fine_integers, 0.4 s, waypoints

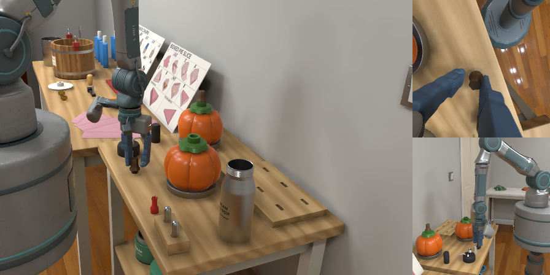R 352 244 38, -1 0 -100, -82 58 1, 34. Base. Camera 129 -902 622, 34 85 -40, 93 -35 5
35183,24392,3772,14395,-27880,-69,3385,0,0,0

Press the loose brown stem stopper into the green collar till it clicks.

35174,24374,3747,14395,-27881,-71,0,-2,-25,-1
